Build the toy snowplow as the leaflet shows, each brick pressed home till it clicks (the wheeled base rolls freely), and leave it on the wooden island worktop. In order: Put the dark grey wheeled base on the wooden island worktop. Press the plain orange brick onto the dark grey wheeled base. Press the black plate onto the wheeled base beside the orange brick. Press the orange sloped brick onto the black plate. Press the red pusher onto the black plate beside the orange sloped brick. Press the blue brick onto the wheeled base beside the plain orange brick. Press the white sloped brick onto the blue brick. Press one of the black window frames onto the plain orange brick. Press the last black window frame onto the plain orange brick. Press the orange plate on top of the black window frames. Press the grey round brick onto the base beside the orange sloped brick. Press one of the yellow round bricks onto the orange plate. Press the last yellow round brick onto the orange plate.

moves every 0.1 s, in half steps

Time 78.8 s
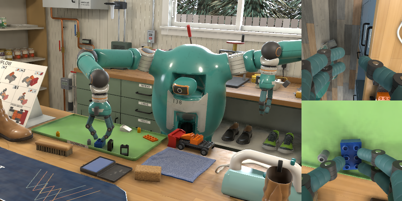C516 R454627563500600500598500481017t500482645i512516646m488516646e430560634 L615595568500600500450500413018t500518646i512482647m488484647e673538616

hold
R500500500
Rt500504500i500496500m500496500
hold
Rt500504500i500496500m500495500
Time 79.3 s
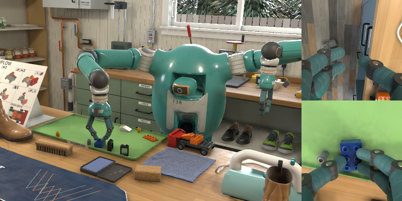C516 R454627563500600500598500481012t500485645i512514646m488514646e430560634 L615595568500600500450500413018t500518646i512482647m488484647e673538616

Rt500504500i500495500m500495500
Rt500504500i500495500m500499500
Rt500504500i500499500m500501500
Rt500503499i500497499m500497499
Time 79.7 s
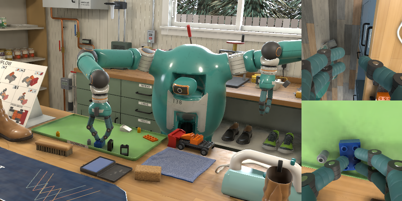C516 R454627563500600500598500481008t500487646i512512648m488513647e430560634 L615595568500600500450500413018t500518646i512482647m488484647e673538616

Rt500508496i500493496m500492497
Rt500513493i500488494m500488495
Rt500514493i500487494m500487495
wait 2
R500488500
R500472500
R509446499e504470500
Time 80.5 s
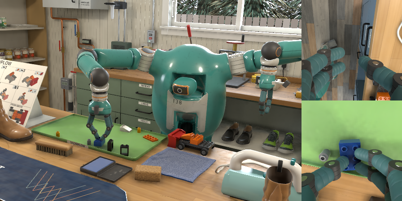C516 R454624563500600500598500481008t500487645i512512647m488512647e430559634 L614595568500600500450500413018t500518646i512482647m488484647e673538616

R525428498500498500500
R556430498500490500500
R586450498502478499500
R605472498502462499500
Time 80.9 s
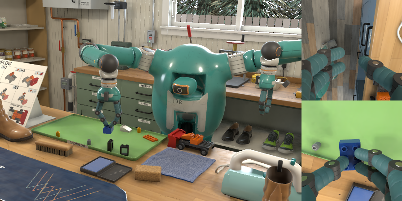C516 R465610563500600500599500489008t500487645i512512647m488512647e433553631 L615595568500600500450500413018t500518646i512482647m488484647e673538616

R614488497501452502500
R621494497500452500500e552494451
R625496497500454500500e558494449
R628498497500456500500e566498447
